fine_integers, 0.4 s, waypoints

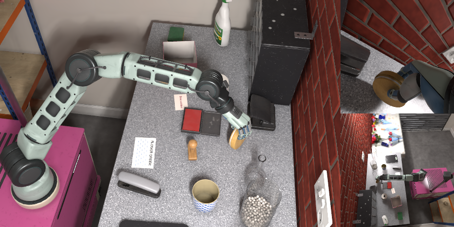R 1046 73 990, 11 -5 -99, 92 -38 12, 21, tips 14 22 104, 18 55 106, 3 55 105, -11 53 102, -23 52 92. Camera 927 -736 2094, -9 61 -79, 99 15 -1
104609,7335,99032,25272,16836,909,2074,1413,2169,10447,1759,5541,10554,339,5465,10471,-1051,5271,10248,-2319,5194,9224

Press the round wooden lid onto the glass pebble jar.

103902,3659,98770,24594,13665,2124,616,1409,3661,10039,1735,4680,10288,350,5257,10412,-1013,5084,10181,-2308,5146,9218
